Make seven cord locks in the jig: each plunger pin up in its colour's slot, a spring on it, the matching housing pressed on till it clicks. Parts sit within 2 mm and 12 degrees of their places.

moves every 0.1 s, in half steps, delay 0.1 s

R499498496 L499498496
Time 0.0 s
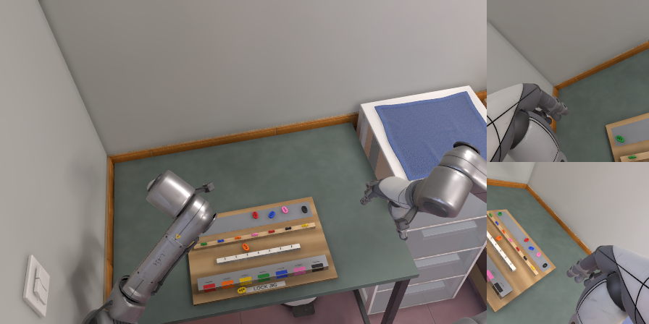C550 R563738403500600500453500588104t509490633i525612635m507613635r489613631e649723356 L438742418500600500547500412104t509510633i525388635m506387635r489387631e408748341

Ri499500500m500498500
Ri497500500m499479498r500489501
R500498498i494500500m498453484r499455493 L500498498
Ri493500499m500441458r499436468
Rm501457453r500445443
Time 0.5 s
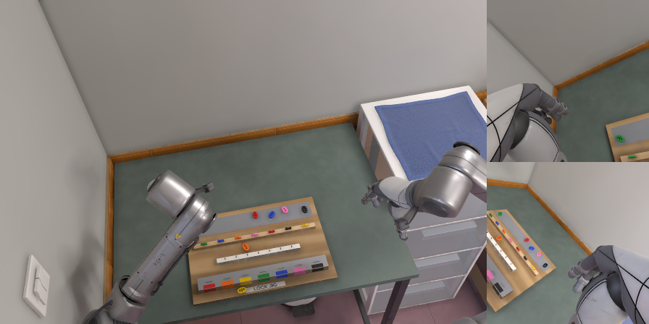C550 R563738403500600500453500588083t509490633i519612635m505566619r488570624e649723356 L438742418500600500547500412104t509510633i525388635m506387635r489387631e409747341

Rm502481465r501474448
Rm501496486r501494475
Rm500498493r501499493
Rm500500495r501500497
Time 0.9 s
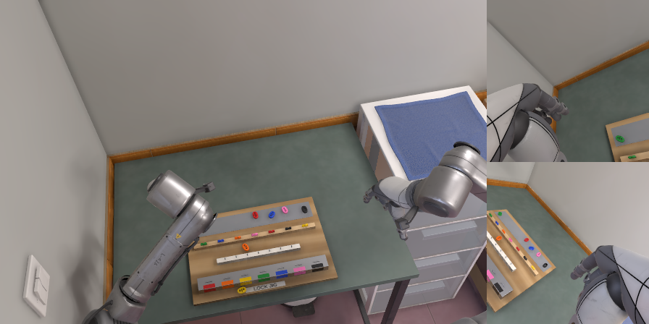C550 R563738403500600500453500588074t509490633i517612634m507547584r489543575e649723356 L438742418500600500547500412104t509510633i525388635m506387635r489387631e409747341

Rt500502501i499498501m500500496
R499494496t501506501i499491502
R499492496t501509501i499487502r500500499
R498492498t502510500i500486500
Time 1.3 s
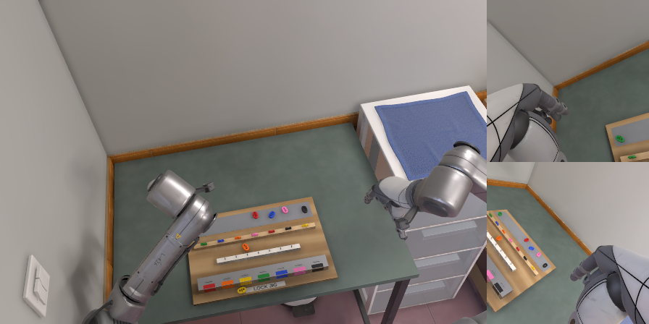C550 R563737403500600500453500588066t509494634i516604636m507547580r490543572e649723356 L438742418500600500547500412104t509510633i525388635m506387635r489387631e409747341

Rt501507500i500490499
Ri500492496
Rt500502499i500491493
Rt501506499i500490490
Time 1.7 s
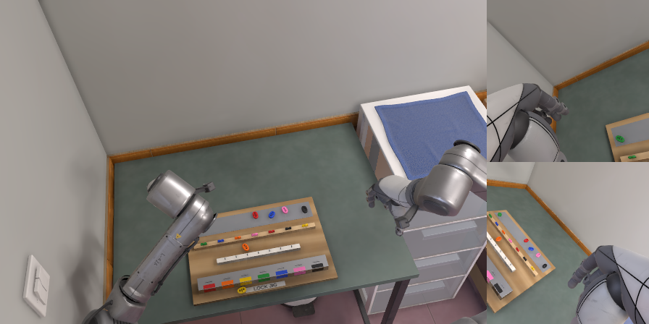C550 R563737404500600500453500588051t511502634i516590632m507547580r490543571e649722356 L438742418500600500547500412104t509510633i525388635m506387635r489387631e409747341

Rt502509496i501490491
R499496496t502510493i501491495
R499496494t502510490i501490498
R499496494t502510491i501490500
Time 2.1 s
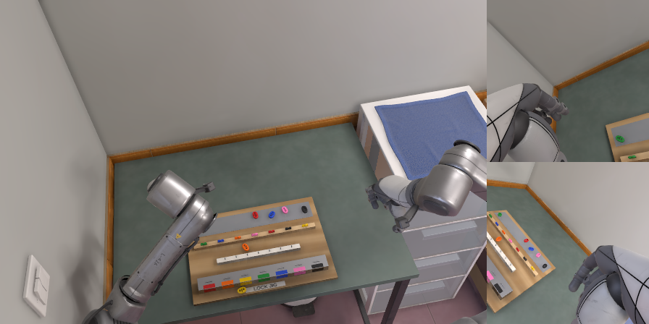C550 R562737403500600500453500588033t513514628i517578624m507547580r490543571e649722356 L438742418500600500547500412104t509510633i525388635m506387635r489387631e409747341

Rt502510494i501489500
Rt502509498i501495500
Rt501507500i500495500
Rt501505500i500497500
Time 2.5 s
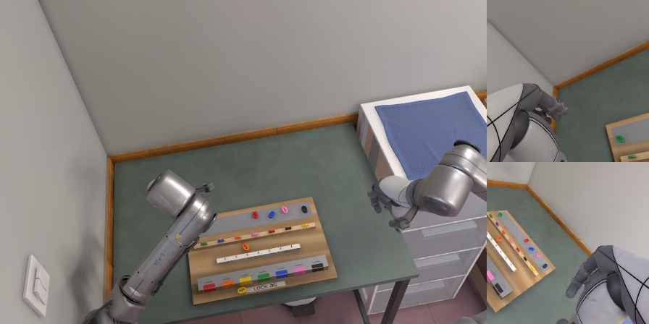C550 R562737403500600500453500588017t515525622i518569624m507547580r490543571e649722356 L438742418500600500547500412104t509510633i525388635m506387635r489387631e409747341

Rt501506500
Rt501508500
Rt501505500
Rt501505500i500499500
